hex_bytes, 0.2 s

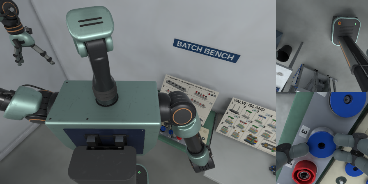R 260 1041 518, -8 100 0, -4 0 100, 31, tips 0 -26 130, 12 23 131, -12 22 131. L -482 436 575, 0 100 0, 100 0 0, 126, tips 0 75 145, 12 -74 147, -12 -74 147. Base. Camera 1882, 1 75 66, 100 -1 0

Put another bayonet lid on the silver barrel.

7FE7FB8177CC7FEA98DF58008008008008008008007FA7F4800800800800800800000800800800800800800800800800800800800
